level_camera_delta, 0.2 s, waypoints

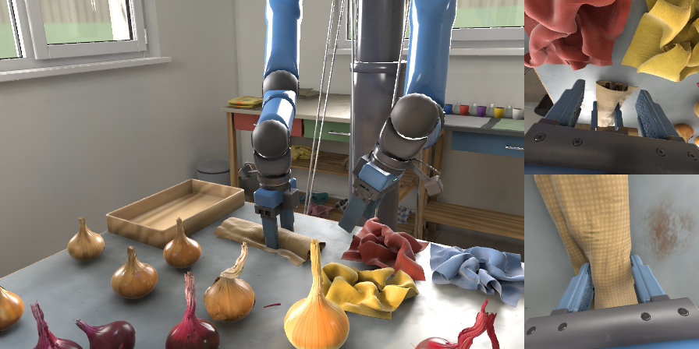R 24 434 900, 6 99 9, 56 -11 82, 51. L 169 354 803, -36 91 23, -60 -4 -80, 70. Base. Camera 452, -1 31 95, 100 3 0

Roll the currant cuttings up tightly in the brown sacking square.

R498504499501500500508 L500501499500500499500 B500499500
